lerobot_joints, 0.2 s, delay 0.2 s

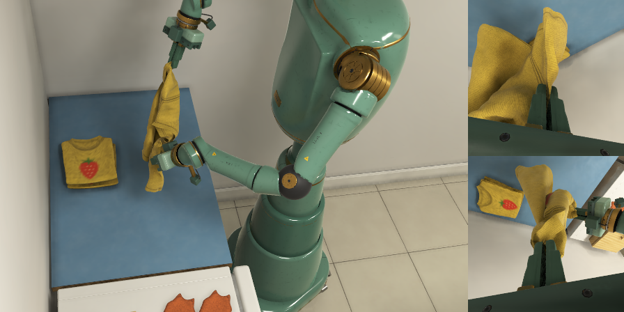R joints 91 35 -86 112 103 -92 70, 456 -75 533, 33 23 -92, -58 82 -1, 3. L joints 37 28 -60 83 61 -42 -10, 523 71 281, 49 -54 -69, 84 51 19, 3. Torso joints 619. Base. Camera 676 1267 1620, -22 -65 -73, -97 21 10
{"right_j1.pos": 90.5, "right_j2.pos": 34.8, "right_j3.pos": -85.9, "right_j4.pos": 111.9, "right_j5.pos": 102.9, "right_j6.pos": -91.5, "right_j7.pos": 70.3, "right_grip.pos": 3, "left_j1.pos": 36.9, "left_j2.pos": 28.3, "left_j3.pos": -59.9, "left_j4.pos": 82.6, "left_j5.pos": 60.8, "left_j6.pos": -42.3, "left_j7.pos": -10.1, "left_grip.pos": 3, "t1.pos": 619.1, "forward.pos": 0.0, "left.pos": 0.0, "turn_left.pos": 0.0}

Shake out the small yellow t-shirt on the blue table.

{"right_j1.pos": 86.0, "right_j2.pos": 37.2, "right_j3.pos": -83.5, "right_j4.pos": 110.8, "right_j5.pos": 103.7, "right_j6.pos": -88.5, "right_j7.pos": 53.4, "right_grip.pos": 0, "left_j1.pos": 45.5, "left_j2.pos": 34.6, "left_j3.pos": -61.3, "left_j4.pos": 86.2, "left_j5.pos": 77.1, "left_j6.pos": -57.9, "left_j7.pos": -9.7, "left_grip.pos": 0, "t1.pos": 619.1, "forward.pos": 0.2, "left.pos": -0.2, "turn_left.pos": 0.0}
